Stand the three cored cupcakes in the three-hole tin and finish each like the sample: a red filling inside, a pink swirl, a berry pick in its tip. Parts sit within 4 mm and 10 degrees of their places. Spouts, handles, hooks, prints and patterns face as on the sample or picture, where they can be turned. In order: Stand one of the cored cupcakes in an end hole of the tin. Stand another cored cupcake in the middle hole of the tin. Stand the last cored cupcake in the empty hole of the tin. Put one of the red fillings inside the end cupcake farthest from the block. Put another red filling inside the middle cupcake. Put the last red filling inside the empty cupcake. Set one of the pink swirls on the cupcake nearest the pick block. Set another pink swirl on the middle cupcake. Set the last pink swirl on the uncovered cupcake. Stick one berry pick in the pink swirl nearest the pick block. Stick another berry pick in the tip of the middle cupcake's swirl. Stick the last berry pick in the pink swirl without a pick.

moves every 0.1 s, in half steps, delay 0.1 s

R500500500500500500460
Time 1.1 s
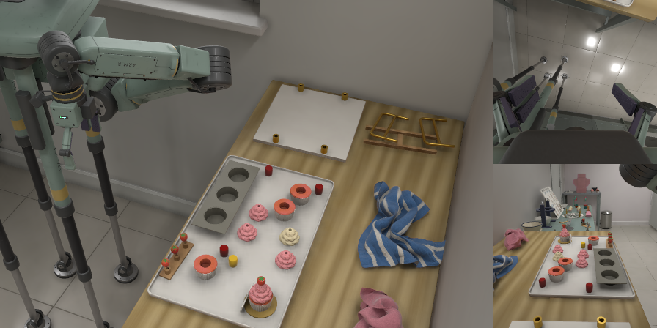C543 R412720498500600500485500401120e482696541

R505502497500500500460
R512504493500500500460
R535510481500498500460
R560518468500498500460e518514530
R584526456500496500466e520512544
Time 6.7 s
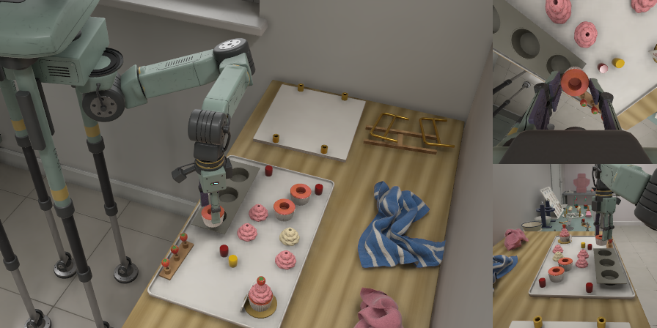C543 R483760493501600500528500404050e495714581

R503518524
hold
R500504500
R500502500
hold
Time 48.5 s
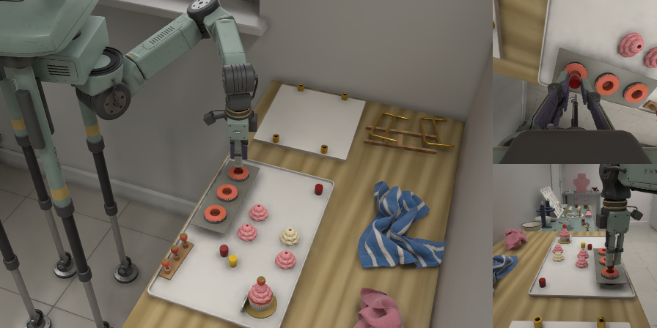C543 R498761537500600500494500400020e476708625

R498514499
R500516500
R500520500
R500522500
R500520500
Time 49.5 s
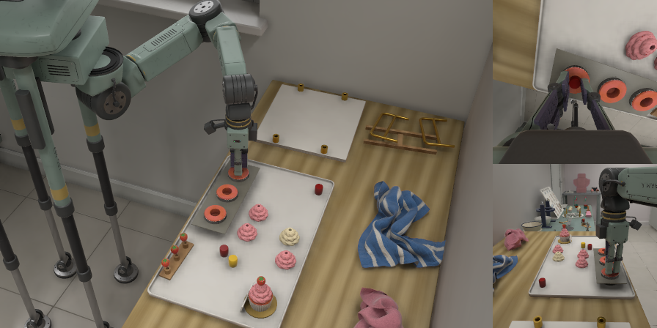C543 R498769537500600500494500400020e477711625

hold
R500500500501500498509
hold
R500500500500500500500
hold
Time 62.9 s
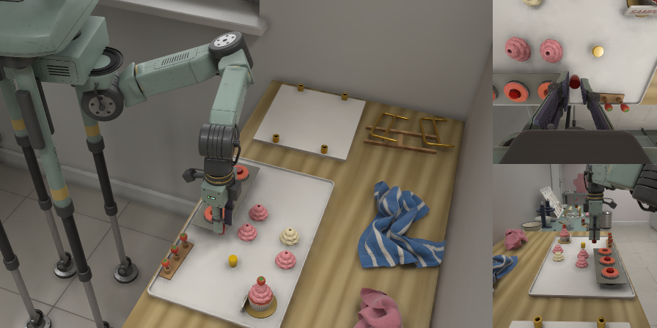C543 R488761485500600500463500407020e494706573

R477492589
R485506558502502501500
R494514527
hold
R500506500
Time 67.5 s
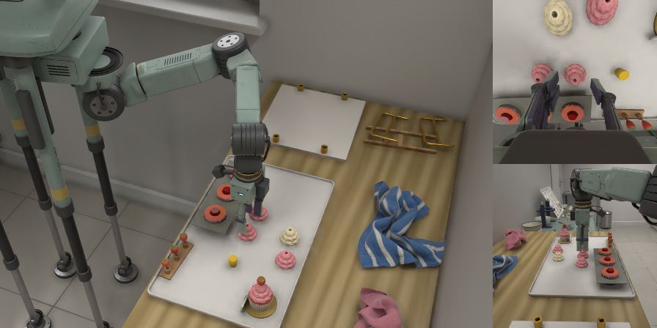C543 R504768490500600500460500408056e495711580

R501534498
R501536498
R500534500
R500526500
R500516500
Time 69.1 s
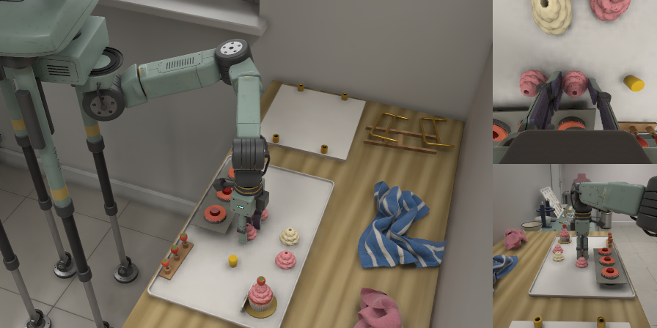C543 R504778490500600500460500408045e496716580

R500500500500500500490
R500500500500500500510
hold
hold
hold
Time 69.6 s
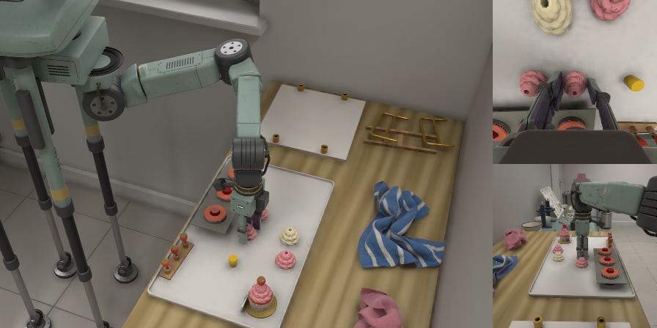C543 R504778490500600500460500408046e496716580

R500500500500500500491
hold
hold
hold
hold
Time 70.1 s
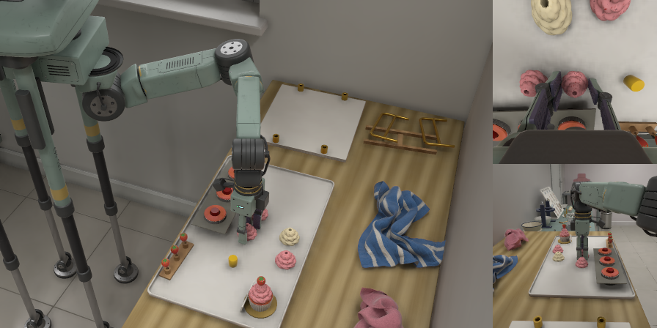C543 R504778490500600500460500408045e496716580

hold
hold
R500492500
R498480501
R486458506500498500500
R470442516500494500500
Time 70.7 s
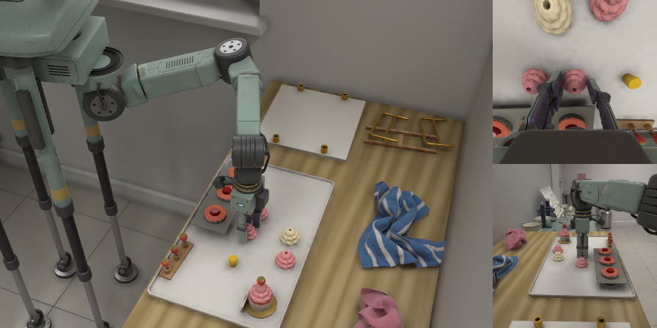C543 R504775490500600500460500408044e496715580

R446438528500490500500
R426448536500486500500
R422468537500484500500
R431488534502486501500
R456504522501492502500
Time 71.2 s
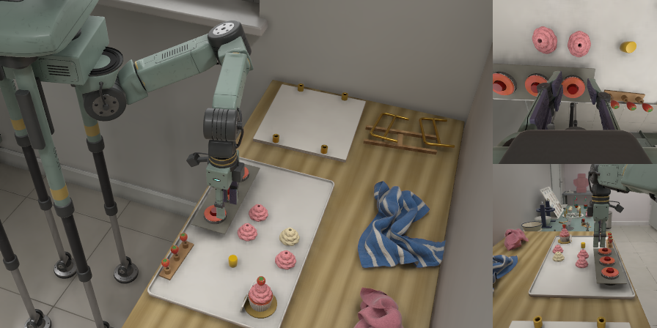C543 R488763498501600500470500405044e492707587

R481510509
R495510503
hold
hold
hold
hold
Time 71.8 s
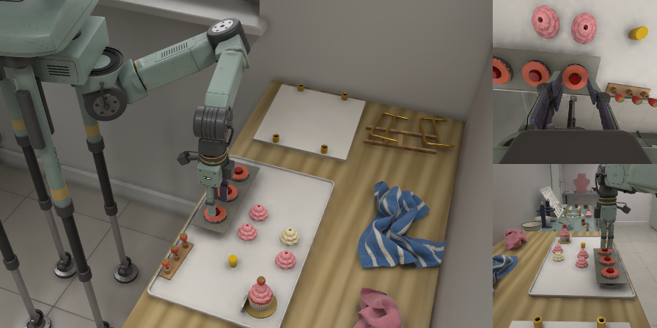C543 R484764500500600500472500404044e492706590

R507494496500500500511
R517490491500502500500
R545490476500508500500
R574496464500514500500
R585508461500516500500
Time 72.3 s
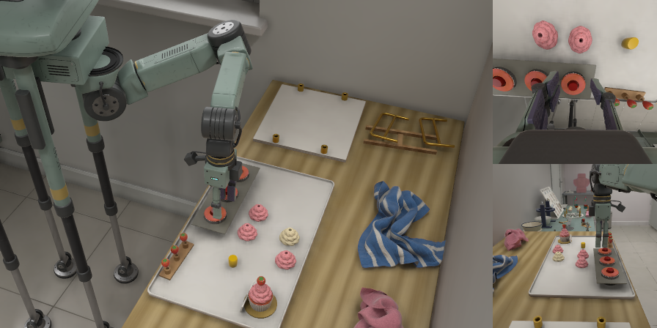C543 R490763497500600500469500405055e492707588

R578518463500514500500
R552522474499510498500
R527520487
R507512498
R502504501500500500500
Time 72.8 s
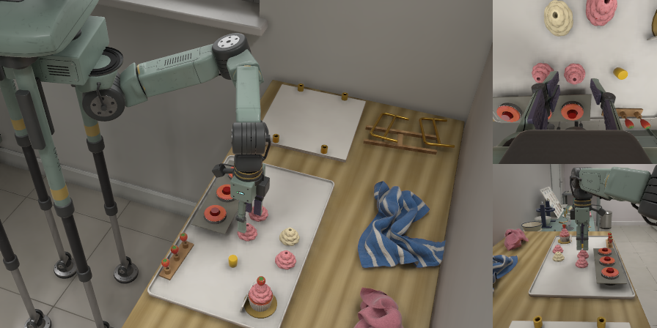C543 R504767490500600500460500408055e495712580

hold
hold
hold
R500508500
R500516500
R500528500
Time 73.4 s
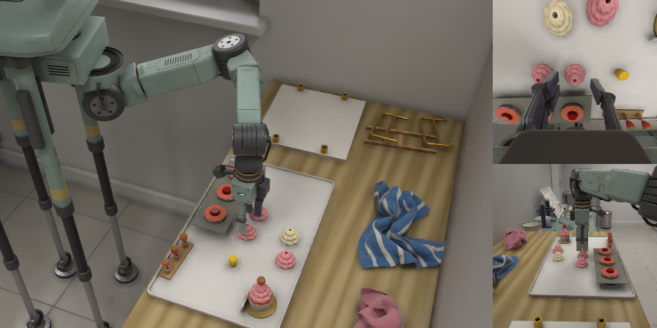C543 R504768490500600500460500408055e495712580

R500534500
R498538501
R500534500
R500526500
R500516500
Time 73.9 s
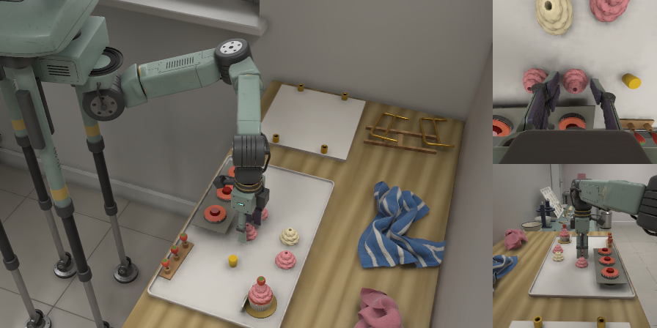C543 R504776490500600500460500408055e496716580

hold
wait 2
R500500500
R500502500501500498500
hold
R500502500
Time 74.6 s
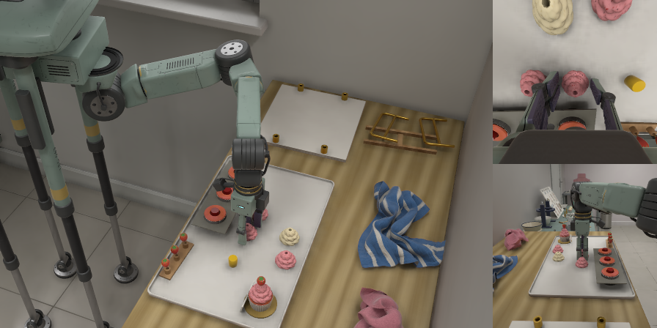C543 R504778490500600500460500408055e496717580

R500502500
R500504500
hold
R500502500
R500502500
R500504500
hold
R500500500
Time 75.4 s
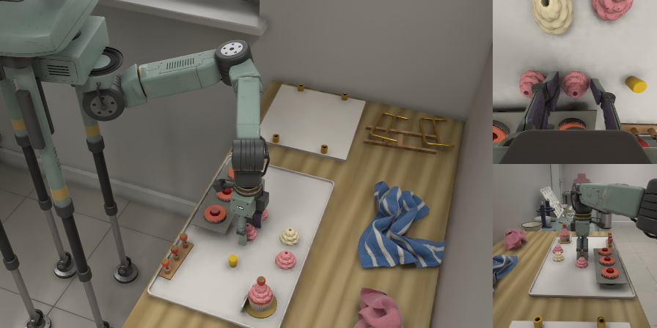C543 R504778490500600500460500408055e496717580

hold
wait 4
R500500500500500500495
R500498500499500502489
hold
hold
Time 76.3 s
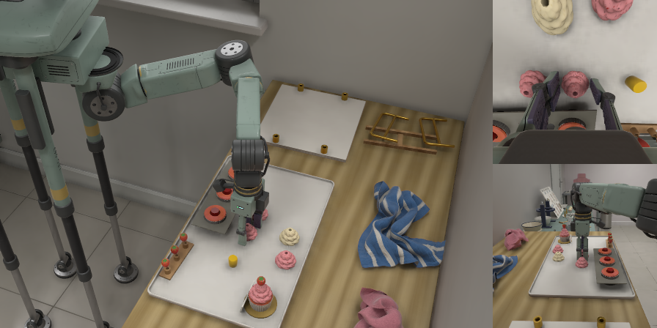C543 R504778490500600500460500408052e496717580

hold
hold
hold
R500496500
R500494500
R500490500
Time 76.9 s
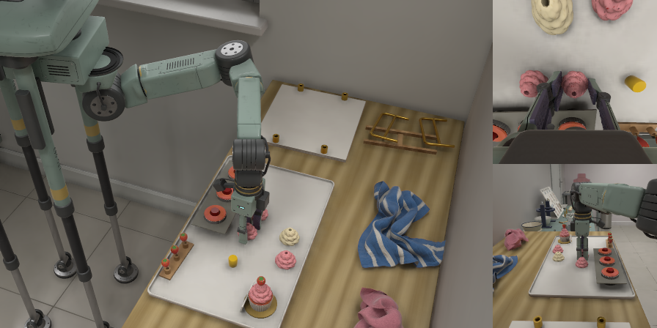C543 R504778490500600500460500408044e496717580

R500488500
R500488500
R500490500
hold
hold
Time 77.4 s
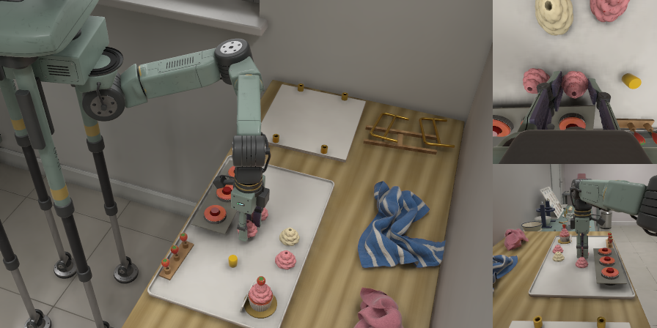C543 R504775490500600500460500408044e496716580

hold
R500492500
R498480501
R483462507498496499500
R466450515500494500500
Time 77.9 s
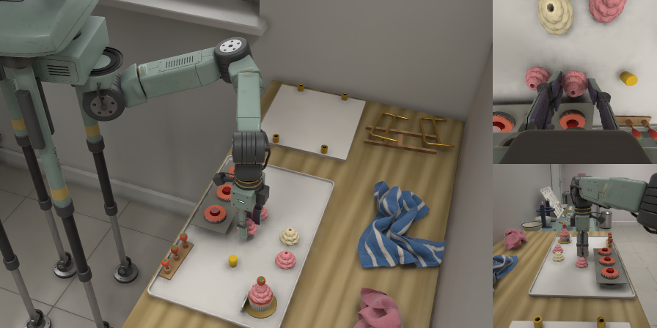C543 R504773490500600500460500408044e496715580

R441448528501490498500
R425462536500486500500
R420480537500484500500
R432494532500486500500
R457506518
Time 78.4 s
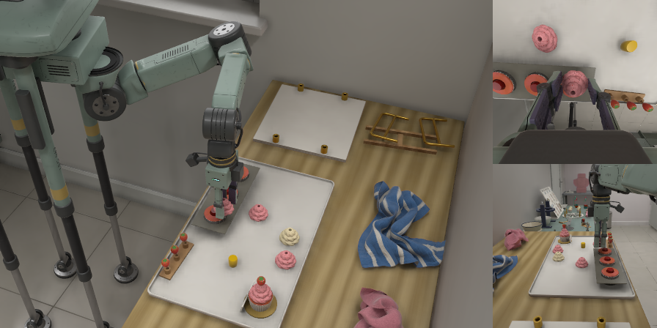C543 R488763498501600499470500404044e493708588

R481512509501496502500
hold
R498506499
hold
hold
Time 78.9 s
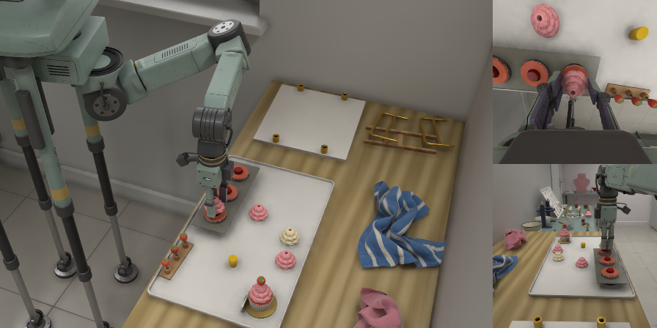C543 R484765500500600500473500404044e492707590

hold
R502502501
R502506501
R502510499
R501512498
R500512500
R500512500
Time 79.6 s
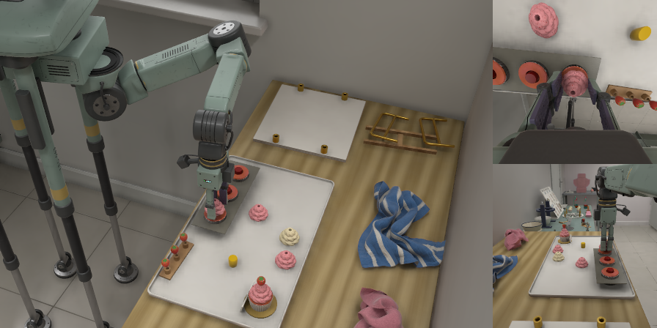C543 R484767500500600500473500404044e492708590

R502510501
R500506500
hold
hold
hold
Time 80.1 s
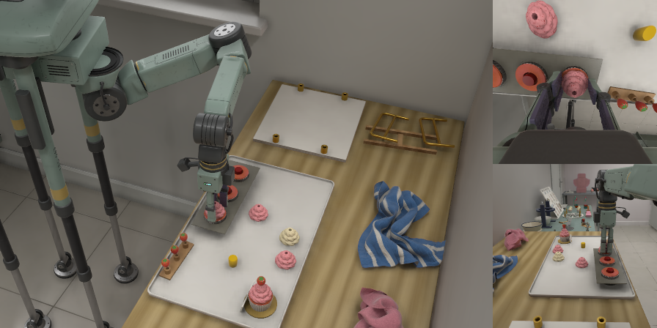C543 R484769500500600500473500404044e493709590

R500500500500500500511
hold
hold
hold
hold
hold
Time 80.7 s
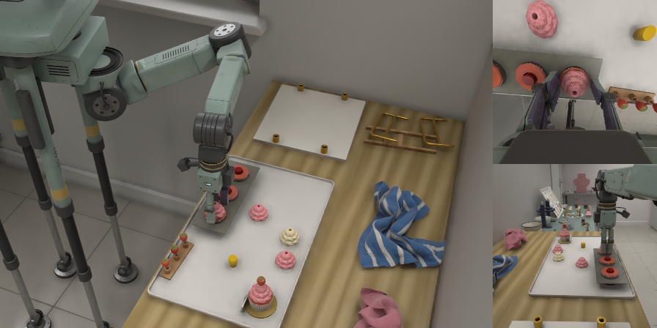C543 R484769500500600500473500404055e493709590

R500494500
R500486500
R500468500
R502446501
R518440489
R542456471500498500500
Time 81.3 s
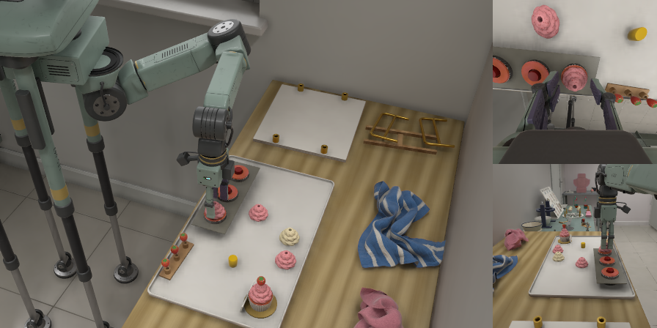C543 R484762500500600500473500404055e492706590

R567476451500494500500
R582494441500492500500
R590502435500492500500
R595512435500492500500
R593518434499492498500
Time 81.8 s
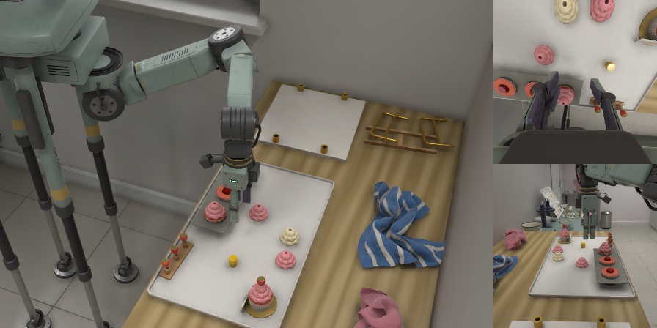C543 R501756487499600500477500403055e493706577

R595524433499492498500
R585532440499492498500
R576540448499492498500
R556540460
R530532478
